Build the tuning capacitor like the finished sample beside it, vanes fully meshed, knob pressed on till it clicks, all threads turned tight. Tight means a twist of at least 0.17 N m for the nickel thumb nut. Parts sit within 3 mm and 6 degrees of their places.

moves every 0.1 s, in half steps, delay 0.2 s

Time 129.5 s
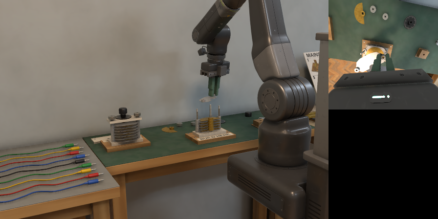C514 R541585633495599509587500549013e561464561

R516510491500554500500
R511520493500538500500
R506530496500520500500
R501532496
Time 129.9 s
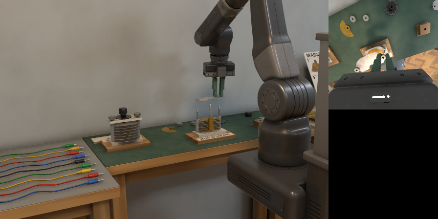C514 R545587631500599510600500506013e561464561

R501520498
hold
hold
hold
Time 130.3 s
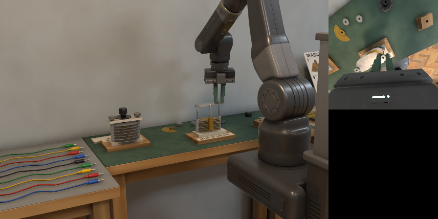C514 R545592630500599510600500501013e559465564

R501502498
R501506498
R501508498
R500508500
R500510500
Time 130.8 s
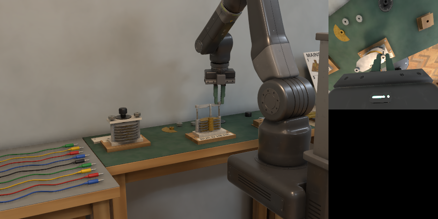C514 R545593630500599510600500501013e559466565

R501510498
R501506498
hold
hold
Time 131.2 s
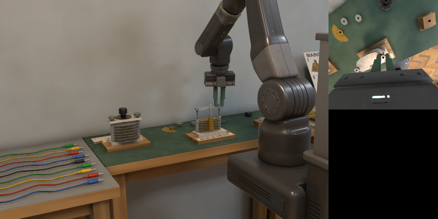C514 R545595630500599510600500501013e558466566

R503520499
R503542499
R501544498
R501530498
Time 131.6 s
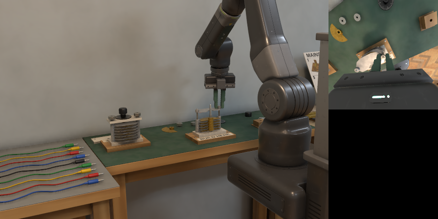C514 R545600631500599510600500501013e556468569

R501514498
R501504498
hold
hold
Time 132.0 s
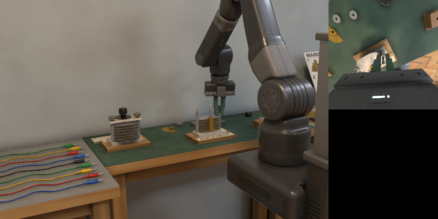C514 R545604630500599510600500501013e555470572

R501500498500500500513
hold
hold
hold
R501484498
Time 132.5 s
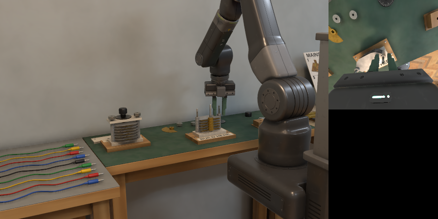C514 R545604630500599510600500501026e555470572

R501458498
R498430499500496500500
R493410502500490500500
R478422508500472500508
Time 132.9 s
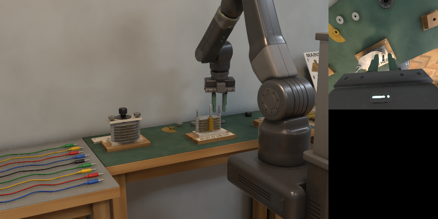C514 R545596631500599510600500502026e558467567

R458456518498448499500
R445484526496430499500
R442498527494424498500
R443500525496424499500
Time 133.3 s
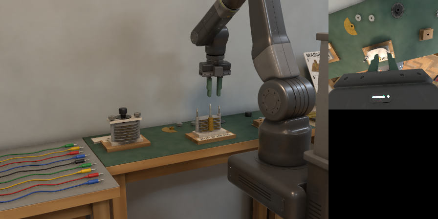C514 R537585634497600509594499535034e558465563

R443500525496424499500
R443500525497422497500
R443500525499422497500
R443498525499424497500
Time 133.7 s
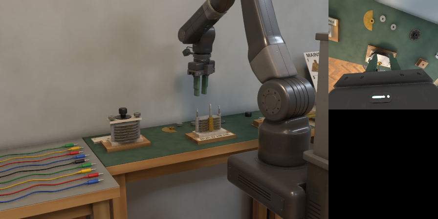C514 R525585640496600503560500580034e552469570

R446498524499424497500
R445504526499424497500
R445510526501424498500
R445526526501424496500
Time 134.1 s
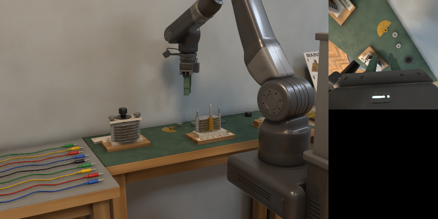C514 R513586646497600500508500600034e545474576

R450550523501426496500
R457574522501438498500
R470590515502458501500
R483588507502476501500
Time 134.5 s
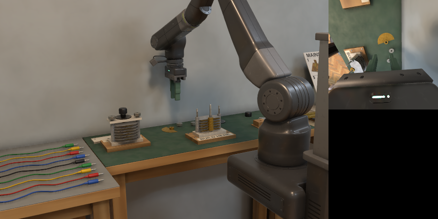C514 R501596651500600499457501590034e535483584

R495574503502488501500
R500546500
R503520499
R501502498500500500500
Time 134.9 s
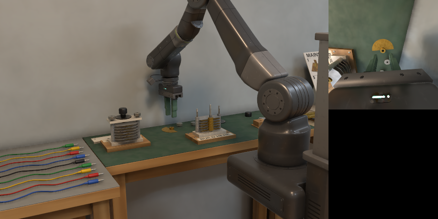C514 R499612653500600500446500584034e529491590

hold
hold
R503516497
R503532497
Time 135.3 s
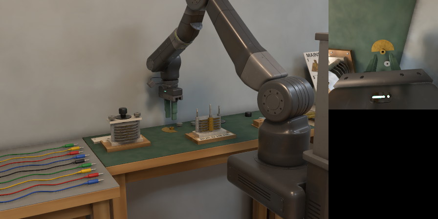C514 R499612652500600500446500584034e529492590

R501542496
R501538496
R503532497
R503520499
